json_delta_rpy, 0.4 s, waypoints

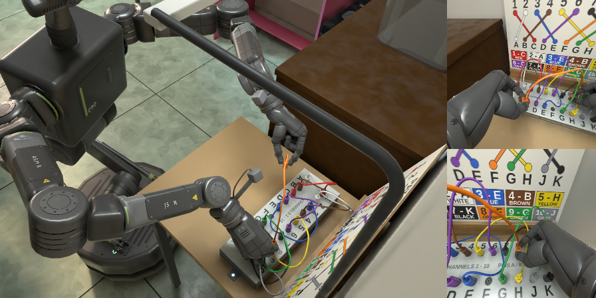R 682 -164 69, 36 38 -85, 74 -67 1, 0, tips 13 36 124, 16 56 126, 6 45 63, -10 43 55, -22 42 51. L 648 17 167, 11 -51 -86, -98 -22 0, 1, tips 15 -36 124, 16 -58 125, 7 -45 63, -10 -43 56, -22 -41 51. Base. Camera 714 -543 900, -24 57 -79, 92 39 0

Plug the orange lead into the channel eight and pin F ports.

{"right": {"position": {"x": -0.8, "y": 0.0, "z": -1.6}, "rotation": {"roll": 0.4, "pitch": 0.4, "yaw": 0.0}, "thumb": {"thumb_x": 4.6, "thumb_y": 28.0, "thumb_z": -11.4}, "index": {"index_x": 5.8, "index_y": -27.5, "index_z": -14.0}, "middle": {"middle_x": 0.0, "middle_y": -0.7, "middle_z": 0.5}, "ring": {"ring_x": -0.4, "ring_y": -0.3, "ring_z": 0.2}, "little": {"little_x": 0.7, "little_y": -0.7, "little_z": 0.4}}, "left": {"position": {"x": 0.9, "y": 0.0, "z": 0.1}, "grip": 0.00, "thumb": {"thumb_x": 2.0, "thumb_y": -8.0, "thumb_z": -2.0}, "index": {"index_x": 1.0, "index_y": 8.3, "index_z": -2.8}, "middle": {"middle_x": 0.0, "middle_y": 0.0, "middle_z": -0.2}, "ring": {"ring_x": -0.2, "ring_y": -0.3, "ring_z": -0.2}, "little": {"little_x": 0.5, "little_y": 0.3, "little_z": 0.6}}, "base": {"forward": 0.0, "left": 0.1, "turn_left": 0.0}}
